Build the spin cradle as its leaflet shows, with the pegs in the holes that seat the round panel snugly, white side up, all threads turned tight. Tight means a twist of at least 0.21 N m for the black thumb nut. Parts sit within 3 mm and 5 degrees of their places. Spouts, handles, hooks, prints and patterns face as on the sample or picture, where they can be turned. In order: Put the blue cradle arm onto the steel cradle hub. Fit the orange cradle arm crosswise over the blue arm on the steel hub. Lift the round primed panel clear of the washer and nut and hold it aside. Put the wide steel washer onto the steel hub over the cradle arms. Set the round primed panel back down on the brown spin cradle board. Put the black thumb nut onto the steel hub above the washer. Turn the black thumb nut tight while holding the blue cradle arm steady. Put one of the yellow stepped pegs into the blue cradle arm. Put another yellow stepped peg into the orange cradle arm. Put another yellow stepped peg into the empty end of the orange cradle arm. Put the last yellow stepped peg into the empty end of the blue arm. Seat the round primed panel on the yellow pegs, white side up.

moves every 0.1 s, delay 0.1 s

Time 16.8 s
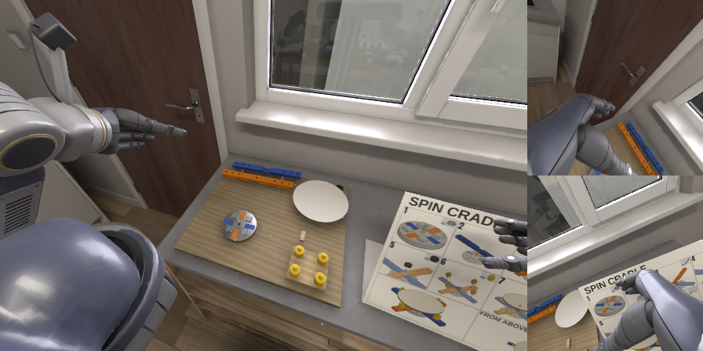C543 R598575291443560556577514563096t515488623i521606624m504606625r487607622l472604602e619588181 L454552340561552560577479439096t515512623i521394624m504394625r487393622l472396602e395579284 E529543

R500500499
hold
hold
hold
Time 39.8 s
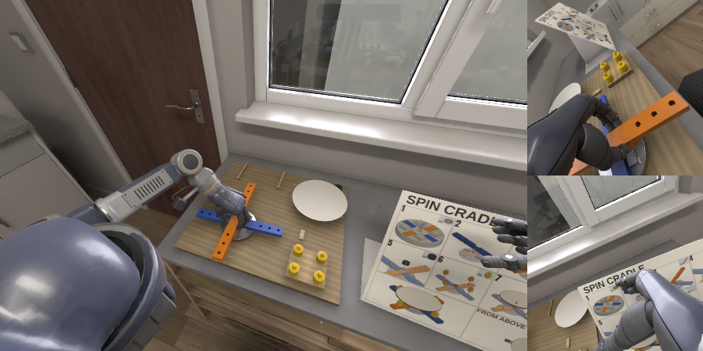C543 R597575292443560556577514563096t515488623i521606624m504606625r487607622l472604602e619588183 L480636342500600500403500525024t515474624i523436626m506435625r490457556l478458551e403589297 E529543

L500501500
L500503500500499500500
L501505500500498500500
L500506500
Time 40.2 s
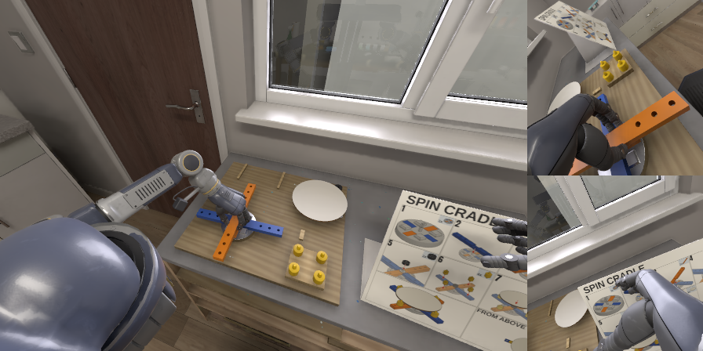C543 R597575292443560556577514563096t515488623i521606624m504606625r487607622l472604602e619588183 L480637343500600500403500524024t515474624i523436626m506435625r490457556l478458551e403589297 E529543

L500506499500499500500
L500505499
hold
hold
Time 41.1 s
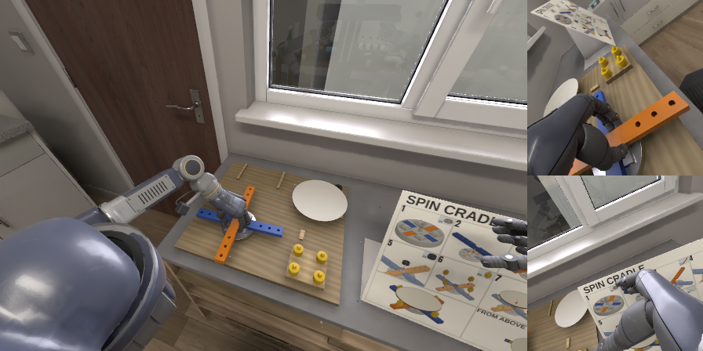C543 R597575292443560556577514563096t515488623i521606624m504606625r487607622l472604602e619588183 L480641343500600500403500523024t515474624i523436626m506435625r490457556l478458551e403591296 E529543

L500506499t503469488i498520493m500513495
L500506499
L500505499
L499503499
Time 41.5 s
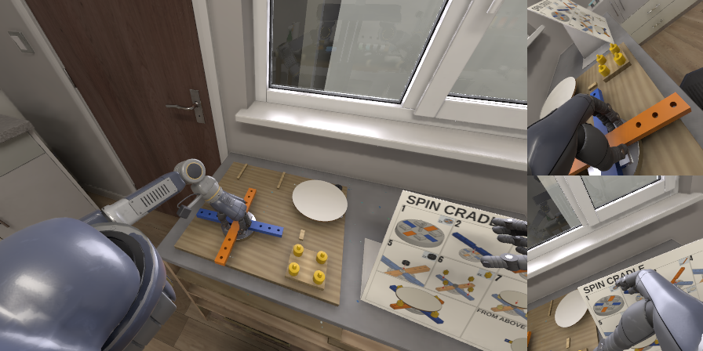C543 R597575292443560556577514563096t515488623i521606624m504606625r487607622l472604602e619588183 L480644343500600500403500523024t515474624i524436626m507435625r490457556l478458551e404593296 E529543

hold
L500500499
hold
hold
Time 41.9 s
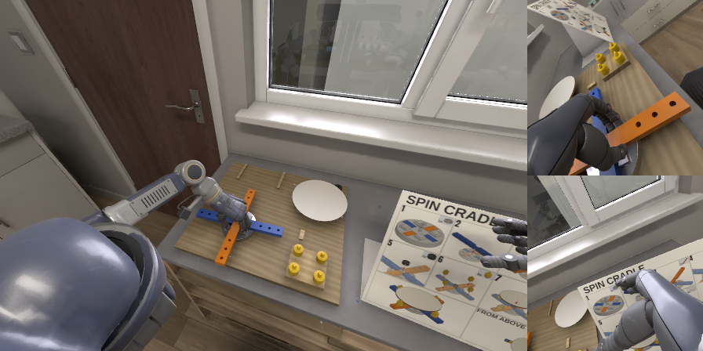C543 R597575292443560556577514563096t515488623i521606624m504606625r487607622l472604602e619588184 L480645343500600500403500523024t515474624i524436626m507435625r490457556l478458551e404593296 E529543

Lt503476492i498515495m499510496
L500498499t501492498i499505499m500503499
Lt500501500i500499500m500499500
L499498499t500502500i500498500m500498500
L499498499t500502500i500497500m500497500
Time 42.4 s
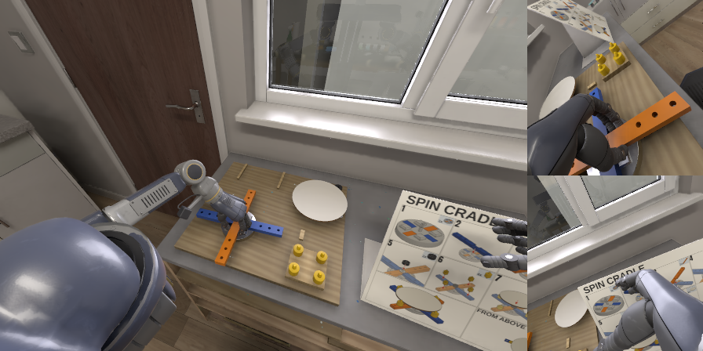C543 R597575292443560556577514563096t515488623i521606624m504606625r487607622l472604602e619588183 L480645343500600500403500523027t515476624i524435626m507433625r490457556l478458551e404593296 E529543

Lt500503500i500496500m500496500
Lt500508500i500490500m500491500r500502504l500501504
Lt500506500m500493500r500501504l500501503
Lt500503500r500502507l501502506
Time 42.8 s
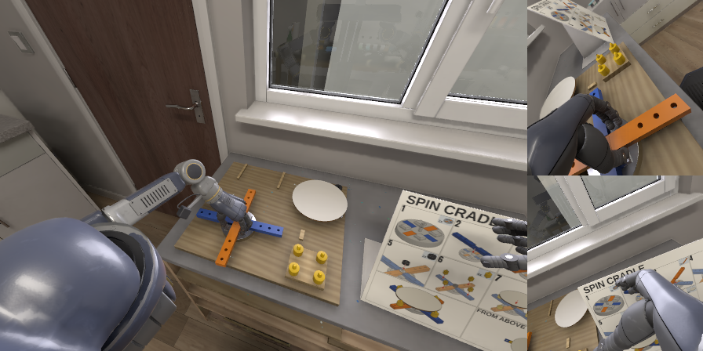C543 R597575292443560556577514563096t515488623i521606624m504606625r487607622l472604602e619588184 L480644343500600500403500523043t515483624i524425626m506425625r490458559l478459553e404593296 E529543

Li499499499r500500504l500500503
L500497499r500500504l500500503
L500491499r500500502l500500502e497493502
L500485499r500500502
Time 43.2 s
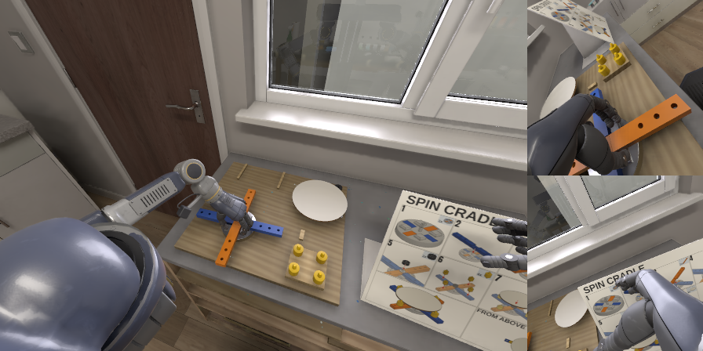C543 R597575292443560556577514563096t515488623i521606624m504606625r487607622l472604602e619588183 L480643343500600500403500523044t515483624i523424625m506424625r490459563l478460557e404593296 E529543

L500480499
L500480499r500501501l500500501
L499482499r500501501
L499487498
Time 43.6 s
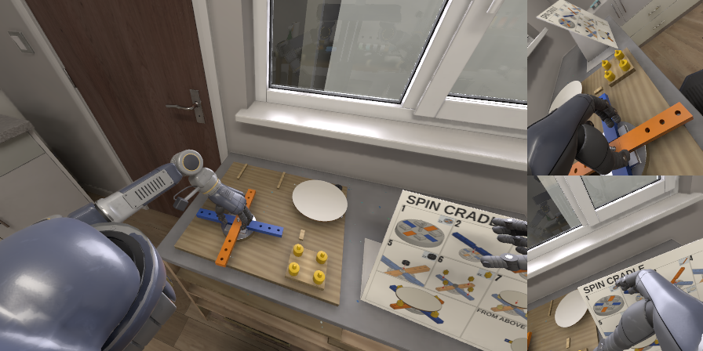C543 R597575292443560556577514563096t515488623i521606624m504606625r487607622l472604602e619588184 L480635343500600500403500523044t515483624i523424625m506424625r490459565l478460559e403589297 E529543

Lr500500501l501501501
hold
hold
B500503503
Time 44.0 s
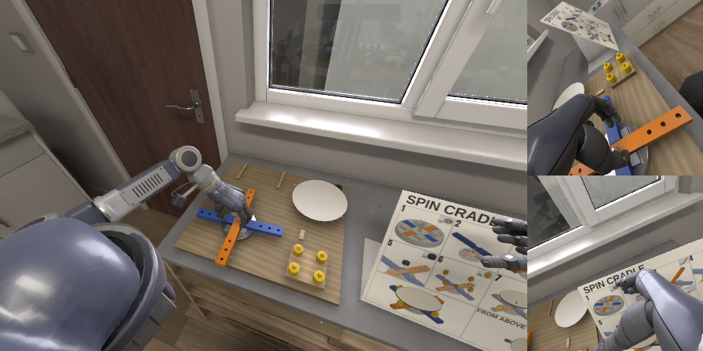C543 R597575292443560556577514563096t515488623i521606624m504606625r487607622l472604602e619588184 L480633343500600500403500523044t515483624i523424625m506424625r490460566l479461560e402588297 E529543

B499513514
L499500500 B498528530
B496542544
B495551553
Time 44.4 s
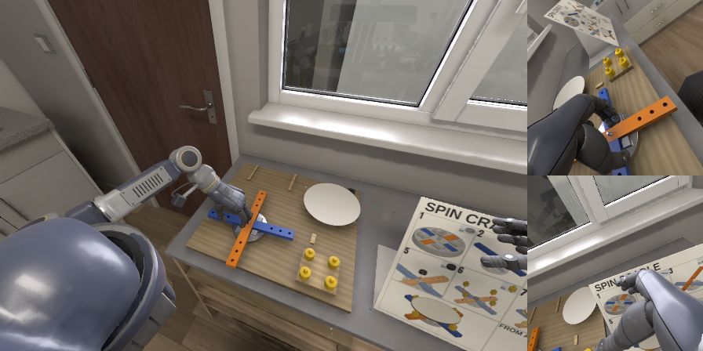C543 R596575292443560556577514563096t515488623i521606624m504606625r487607622l472604602e616588185 L479633343499600500403499523044t515483624i523424625m506424625r490460566l479461560e400588299 E529543

B495553556
B495550553
B496542544
B497529531
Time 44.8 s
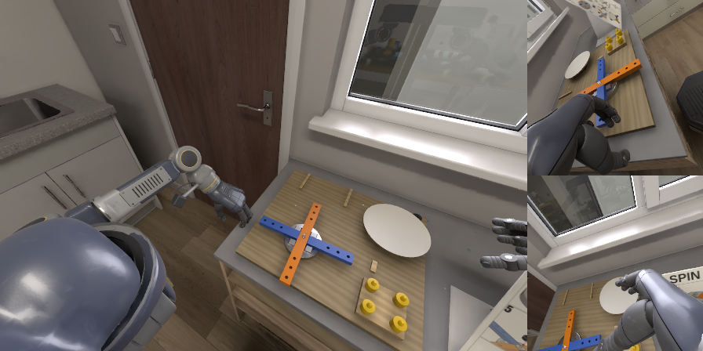C543 R598575291443561556577514563096t515488623i521606624m504606625r487607622l472604602e622588179 L481634342501600499403501523044t515483624i523424625m506424625r490460566l479461560e408588296 E529543

L505497496 B499514516
hold
hold
hold
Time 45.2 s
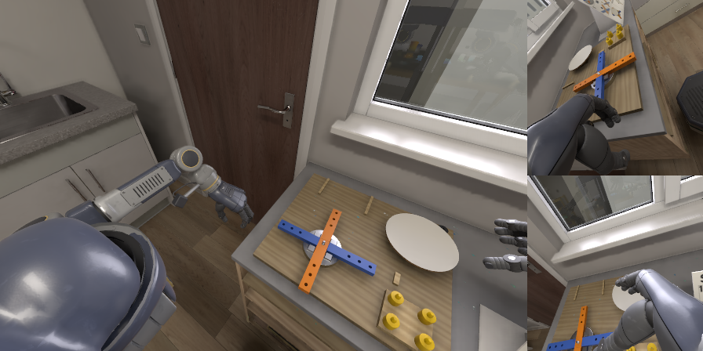C543 R598575291443560556577514563096t515488623i521606624m504606625r487607622l472604602e619588183 L481633342500600500403500523044t515483624i523424625m506424625r490460566l479461560e403588298 E529543

hold
hold
hold
hold
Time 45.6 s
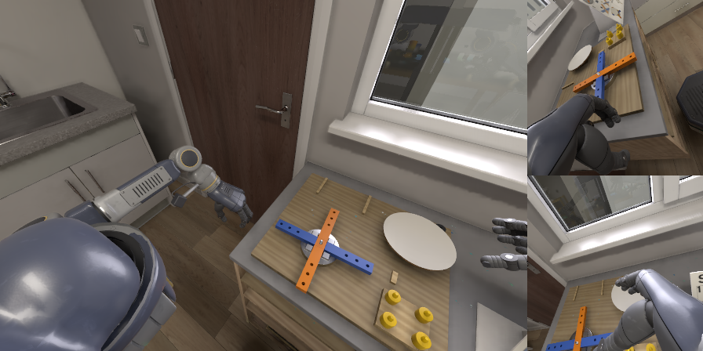C543 R597575292443560556577514563096t515488623i521606624m504606625r487607622l472604602e619588183 L480633343500600500403500523044t515483624i523424625m506424625r490460566l479461560e403588297 E529543

hold
hold
R500503499e500503500 L500503499e500503501
R499509499e500510500 L499510499e500510500
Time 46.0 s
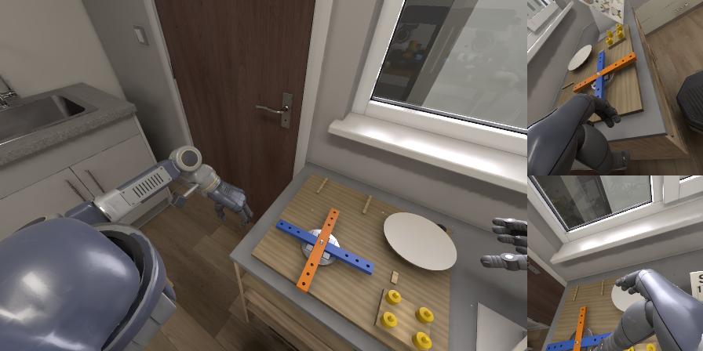C543 R597575292443560556577514563096t515488623i521606624m504606625r487607622l472604602e619588184 L480633343500600500403500523044t515483624i523424625m506424625r490460566l479461560e402588298 E529543

R499515499e500517501 L499516499e500517500
R499517499e501518501 L499516499e500518501
R500512499e501512501 L500511499e500513501
hold
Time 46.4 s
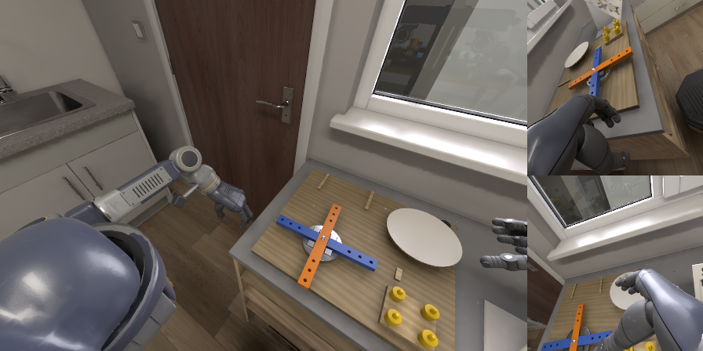C543 R597575292443560556577514563096t515488623i521606624m504606625r487607622l472604602e619587184 L480633343500600500403500523044t515483624i523424625m506424625r490460566l479461560e403587297 E529543

L500500499
hold
hold
R499500499
E496501
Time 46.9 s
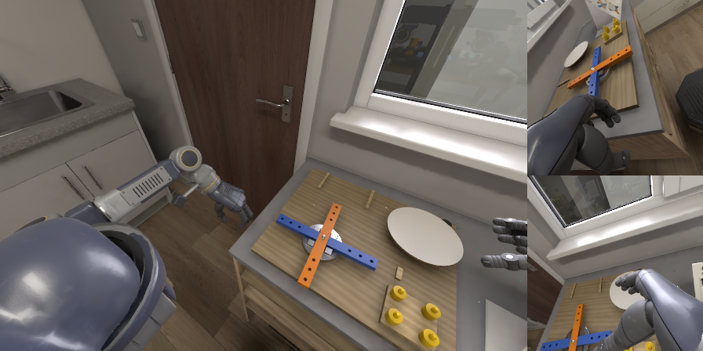C543 R598575292443560556577514563096t515488623i521606624m504606625r487607622l472604602e619588184 L480633343500600500403500523044t515483624i523424625m506424625r490460566l479461560e403588298 E529543

E476506
E446513
E417520
E404523
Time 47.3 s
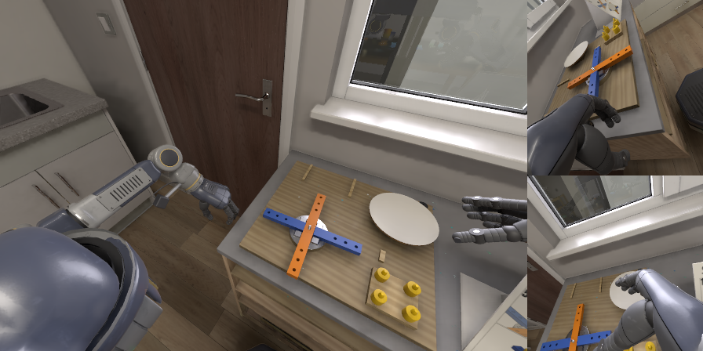C545 R588574304436560548568514572096t515488623i521606624m504606625r487607622l472604602e624587200 L465632339500600500400500510044t515483624i523424625m506424625r490460566l479461560e394587284 E522545

E412521
E440514
hold
hold
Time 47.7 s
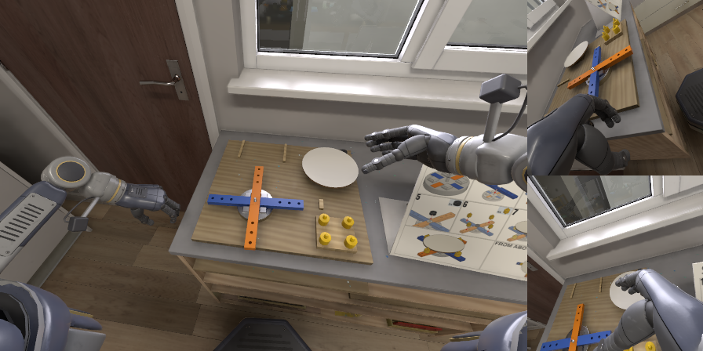C550 R556572330423560523538514591096t515488623i521606624m504606625r487607622l472604602e626585245 L429631320500600500403500474044t515483624i523424625m506424625r490460566l479461560e381586243 E501549

hold
hold
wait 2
L505497502498496499500t500497500i500502500m500502500
L510495505496491499500t500489500i500510500m500511500
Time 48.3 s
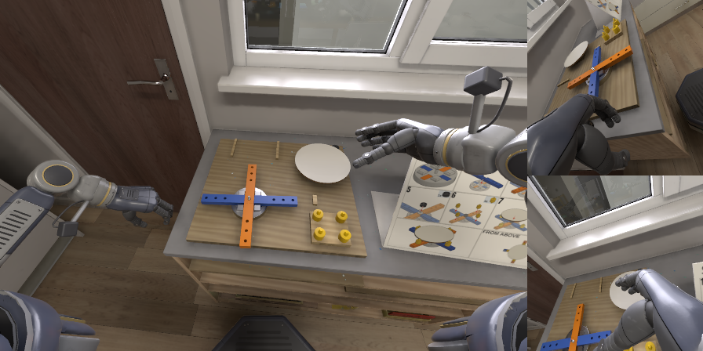C550 R554572331423560522537514592096t515488623i521606624m504606625r487607622l472604602e626585247 L427630319500600500404500473044t515483624i523424625m506424625r490460566l479461560e381586241 E500550

L515493508494488498500t500488500i500511500m500512500
L519492510493486497500t500496500i500504500m500504500
L520492511492484498500t501492498i500503499m500503498r500500499l500500499
L520492511492483498500t500498500i500502500m500502500r499500500l500499500e498491516
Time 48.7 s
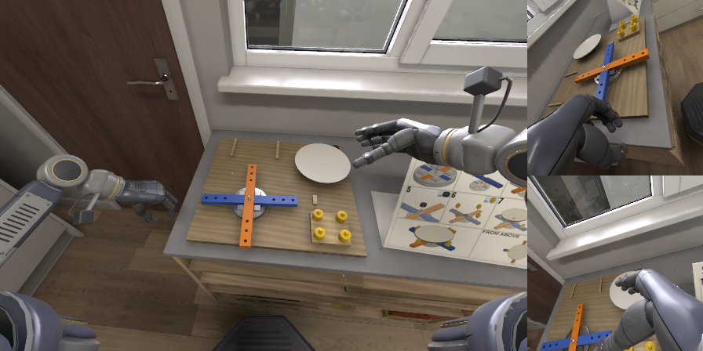C550 R554572331423560522537514592096t515488623i521606624m504606625r487607622l472604602e626585247 L434628322504600491410500457024t515473624i523434625m506434625r490460566l479461560e381585246 E500550

L520494511493484497500t501494499i500503500m500504499r500500499l500500499
L519497510493484497500t501484495i499508498m499509497r500500497l500500498
L519499510492483497500t500500501i500501501m500501501r500500501l500501500
L520499511492483497500t500496499i500502500m500502500r499500500l501500500
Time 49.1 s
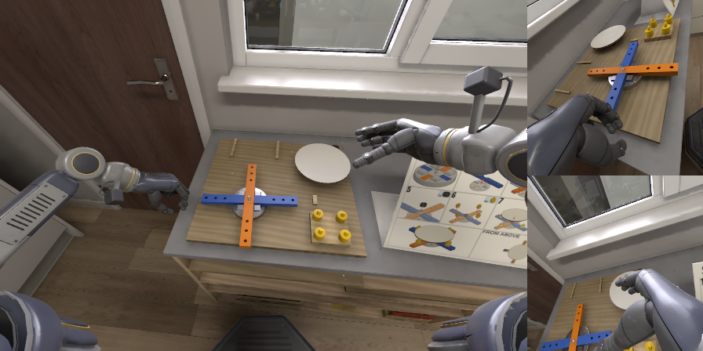C550 R554572331423560522537514592096t515488623i521606624m504606625r487607622l472604602e626585247 L443625327511598481423496436013t516465623i523437624m506438624r490460565l479461559e381582253 E500550

L520500511492484497500t499509503i501497501m500496502r500500502l500500502
L519500510492484498500
L519500510492484498500e502493517
L519499510493484497500
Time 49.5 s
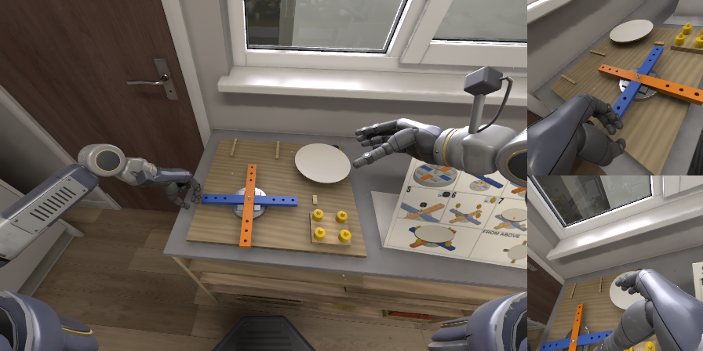C550 R554572331423560522537514592096t515488623i521606624m504606625r487607622l472604602e626585247 L452625331520594473441489420015t515467624i524437625m506438625r490460566l478461560e382581261 E500550

L519500510493483497500
L519500510492483497500
L519500510492484497500
L519500510492484498500
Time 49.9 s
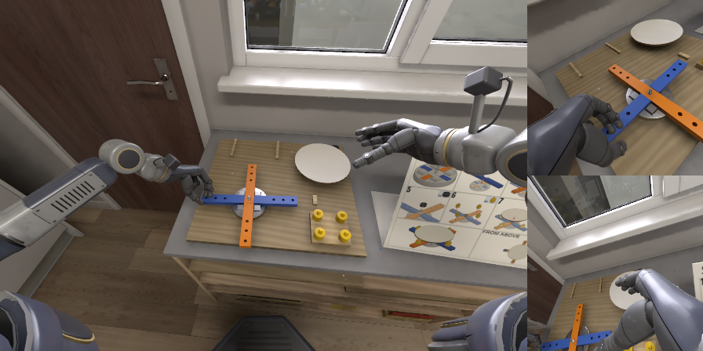C550 R554572331423560522537514592096t515488623i521606624m504606625r487607622l472604602e626585247 L462625337533589468465480409018t515470624i524436625m506437625r490460566l478461560e385579270 E500550

L519500509492484498500e508495520
L519500509492483497500e508494519
L519500510492483497500
L519500510492484497500
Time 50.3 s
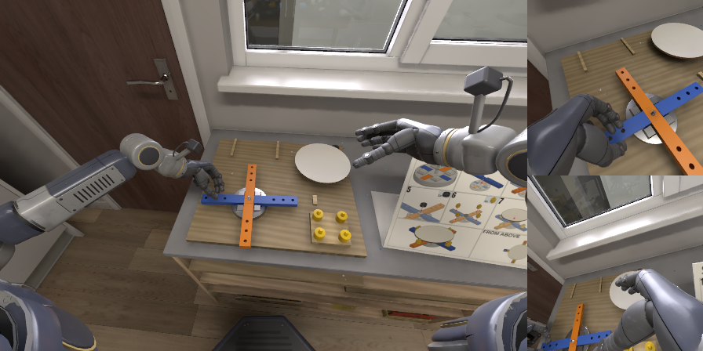C550 R554572331423560522537514592096t515488623i521606624m504606625r487607622l472604602e626585246 L470625341543584466485470406018t515470624i524436625m506437625r490460566l478461560e388577276 E500550

L519500509493484497500
L519500509493483498500
L519499509492483498500
L519499509492484497500
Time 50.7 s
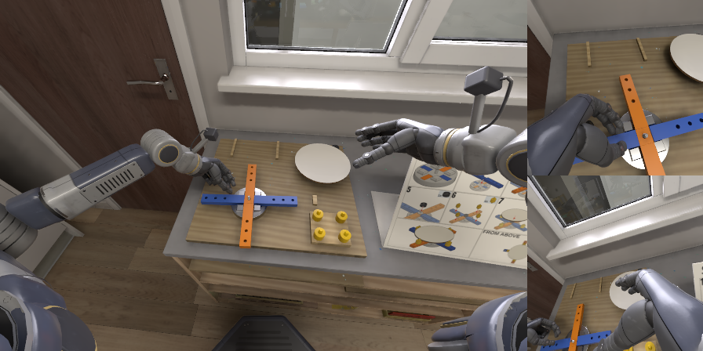C550 R554572331423560522537514592096t515488623i521606624m504606625r487607622l472604602e626585246 L480626346556577470509458410018t515470624i524436625m506437625r490460566l478461560e394577287 E500550

L519500509492484497500e514496518
L518501509492484497500
L519500509492484497500
L519500508492483497500
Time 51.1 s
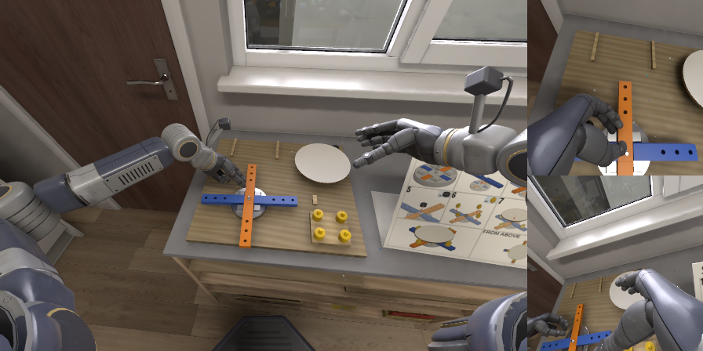C550 R554572331423560522537514592096t515488623i521606624m504606625r487607622l472604602e626585246 L488625351566571475528446421018t515470624i524436625m506437625r490460566l478461560e401576294 E500550

L519500508492483498500
L519500508492484498500
L519500509492484497500
L519500509492484497500e520497515
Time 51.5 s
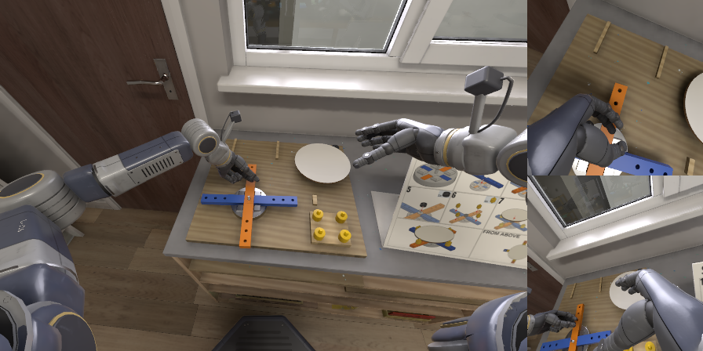C550 R554572331423560522537514592096t515488623i521606624m504606625r487607622l472604602e626585246 L496625355573567483543437435018t515470624i524436625m506437625r490460566l478461560e407576299 E500550

L519499508493484497500
L519499508493484498500
L519500508492483498500
L520500508492483497500
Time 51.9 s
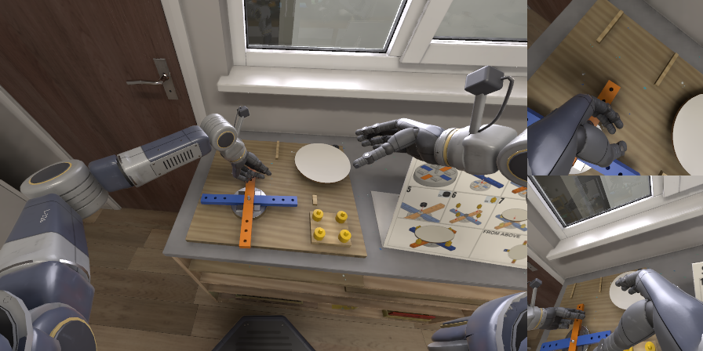C550 R554572331423560522537514592096t515488623i521606624m504606625r487607622l472604602e626585246 L505625359578562494554429455018t515470624i524436625m506437625r490460566l478461560e416576305 E500550

L520501508492484497500
L519501509492484497500
L519503508492484497500e526498510
L519505508492484497500e525498508
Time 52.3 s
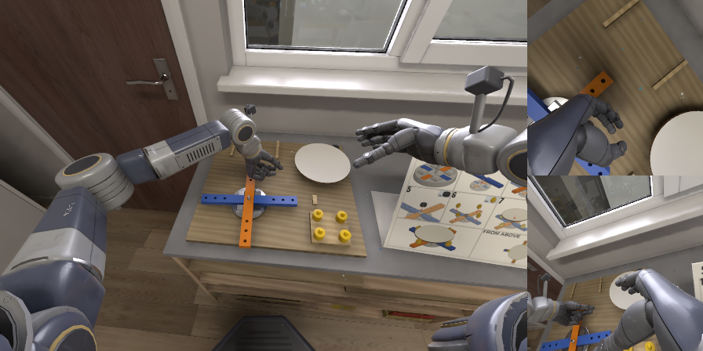C550 R554572330423560522537514592096t515488623i521606624m504606625r487607622l472604602e625585246 L514626364580559507559422479018t515470624i524436625m506437625r490460566l478461560e426576310 E500550

L519506508493484498500
L519506508493484498500
L518507508493485497500
L517508506493486497500
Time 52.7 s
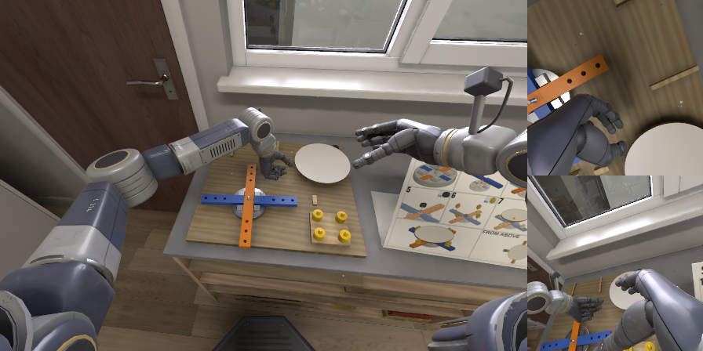C550 R554572330423560522537514592096t515488623i521606624m504606625r487607622l472604602e625585246 L524629369579558521558419506018t515470624i524436625m506437625r490460566l478461560e440577313 E500550

L512508504495490498500
L506508502498494499500
L501505501499497500500
hold
